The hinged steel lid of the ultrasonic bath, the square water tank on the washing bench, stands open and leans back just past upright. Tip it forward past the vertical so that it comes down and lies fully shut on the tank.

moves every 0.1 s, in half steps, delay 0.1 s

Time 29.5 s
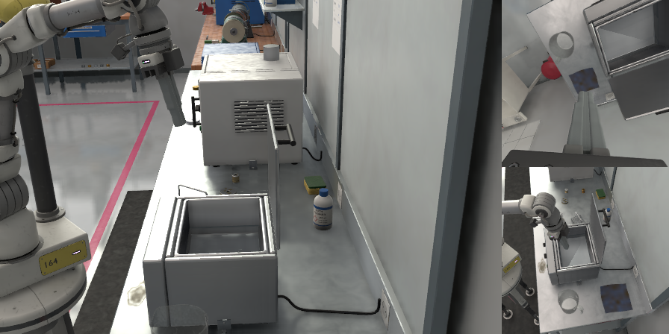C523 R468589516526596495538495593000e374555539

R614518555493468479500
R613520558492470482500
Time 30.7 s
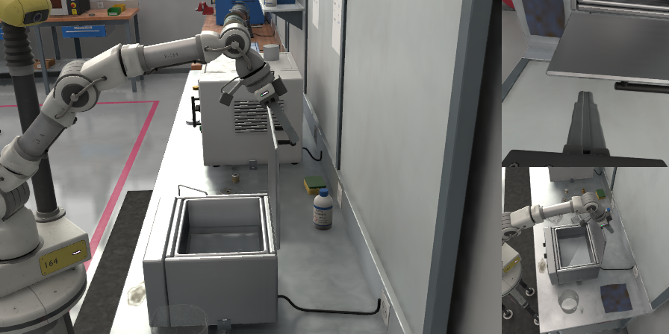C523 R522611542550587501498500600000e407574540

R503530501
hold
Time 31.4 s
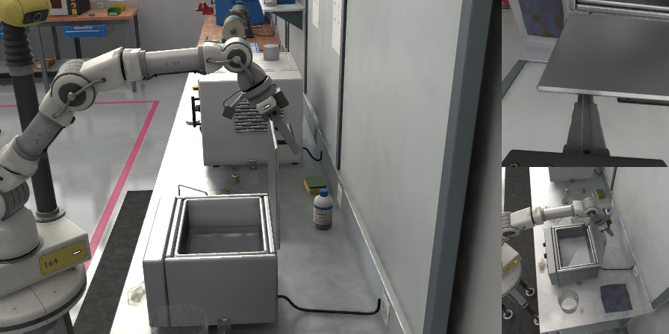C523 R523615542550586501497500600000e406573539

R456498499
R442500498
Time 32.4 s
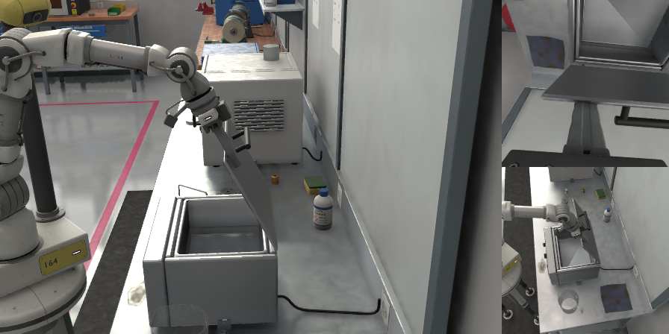C523 R487623541542591501497500600000e376556542

R414582498499500523500
R423588497499500523500
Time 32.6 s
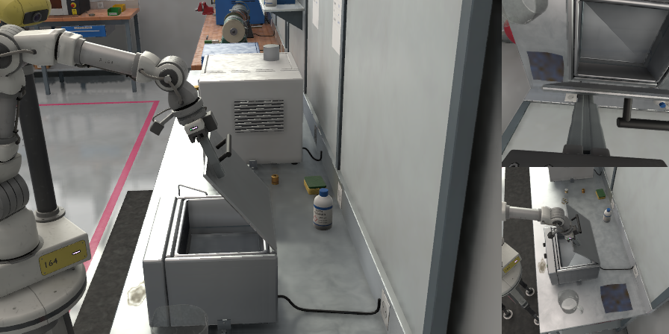C523 R478629540535594501497500600000e371554543

R433596499501500522500
R442600498500500521500
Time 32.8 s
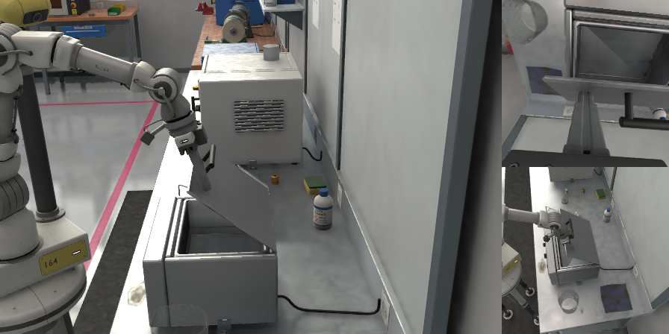C523 R468640540527596501497500600000e370554543

R453602499499500519500
R467598498499500514500
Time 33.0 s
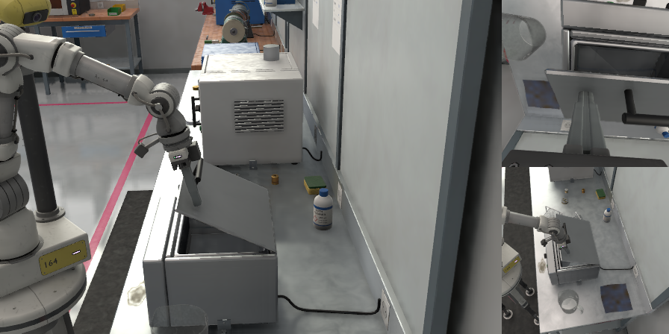C523 R463650540520598501497500600000e372554542

R478588498
R488572500500500504500
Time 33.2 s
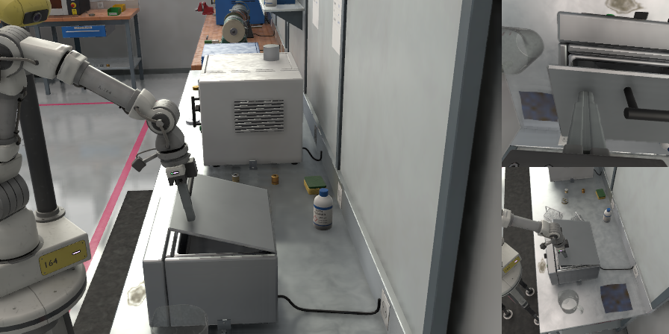C523 R460659540515599500497500600000e376556541

R493552499
R496536500
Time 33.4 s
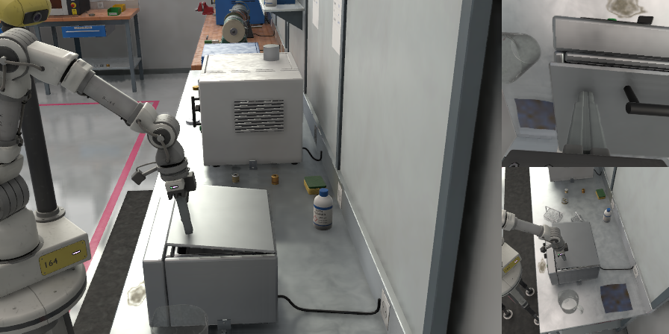C523 R459666540514599501497500600000e379557540

R498526501
R500522500
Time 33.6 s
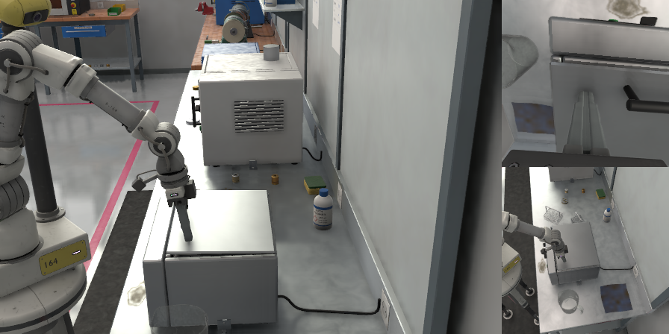C523 R459669540514599501497500600000e380557540

R500514500
R500514500
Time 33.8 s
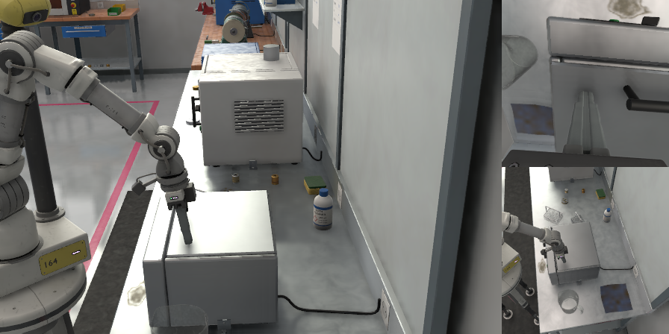C523 R459670540515599500497500600000e380557540

hold
hold
R500500500
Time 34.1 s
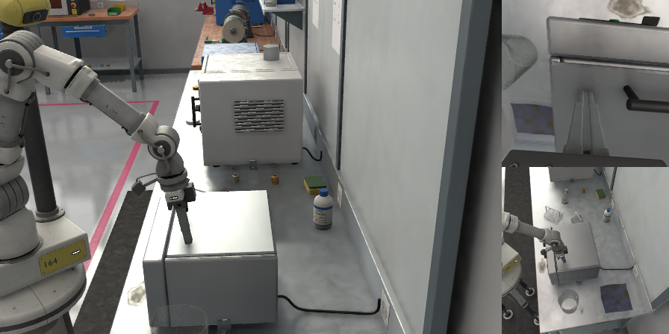C523 R459670540515599500497500600000e380557540

R498482501501500502540
R496450500500500500540
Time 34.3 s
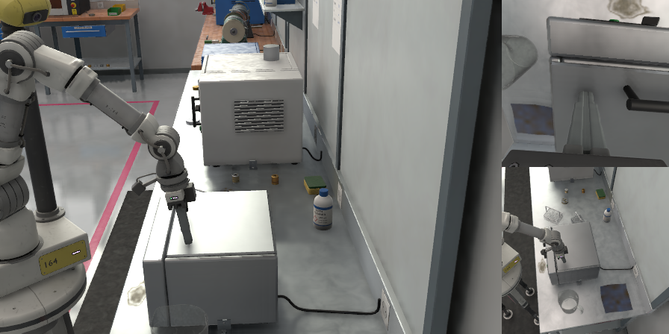C523 R458669540514599501497500600000e380557540

R489422501500500500540
R481406499500500500540
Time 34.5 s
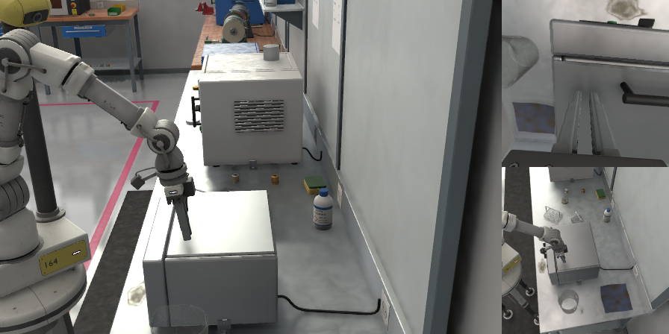C523 R458662540514599500497500600027e375555541

R474404499500500500540
R469410499500500500539
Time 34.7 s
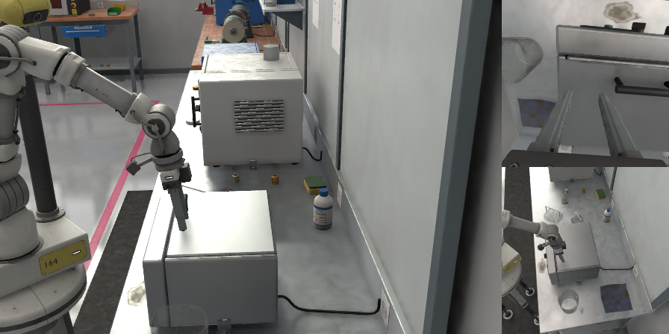C523 R455653540514599501497500600055e369553544

R470424501
R475448500
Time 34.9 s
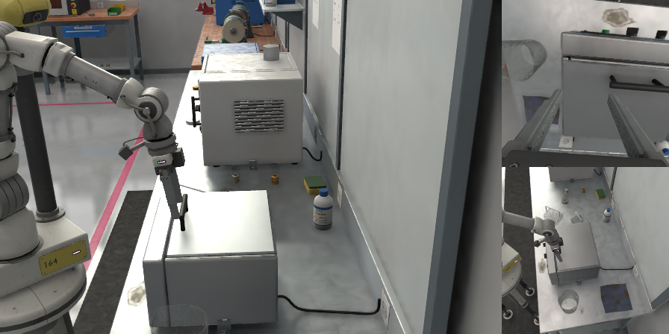C523 R453646540514599500497500600077e366553545

R481466499
R488482500
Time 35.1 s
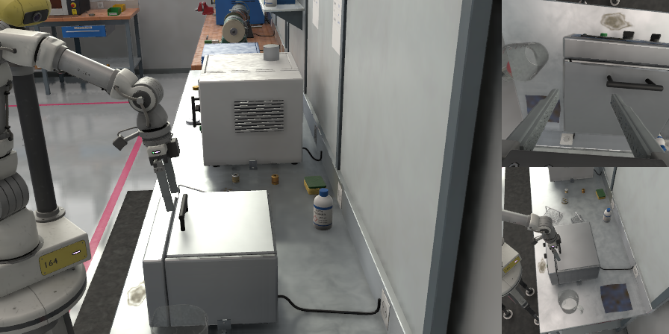C523 R451642540514599500497500600080e362552547

hold
hold
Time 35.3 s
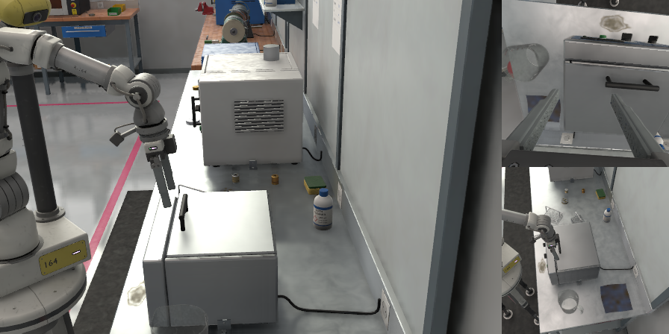C523 R450640540514599501497500600080e360551548

hold
hold
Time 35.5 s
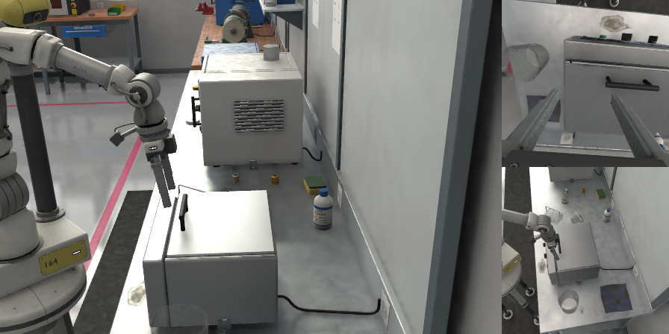C523 R450640540514599501497500600080e360552548

hold
hold
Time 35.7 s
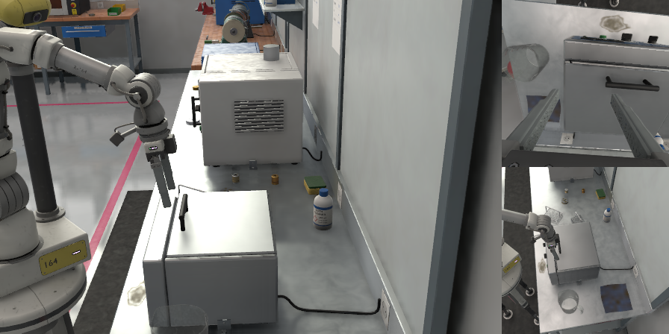C523 R450640540514599500497500600080e360552548

hold
hold
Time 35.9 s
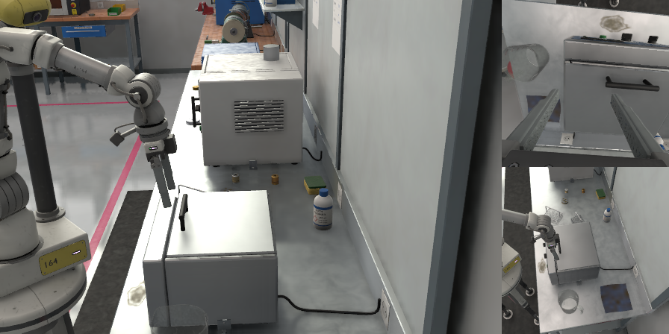C523 R450640540514599500497500600080e360552548

hold
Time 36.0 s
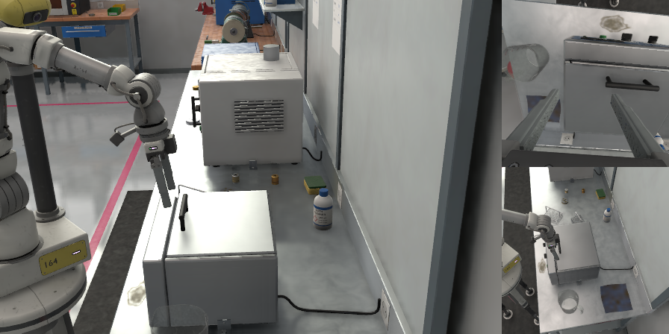C523 R450640540514599500497500600080e360552548

hold
hold
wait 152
done
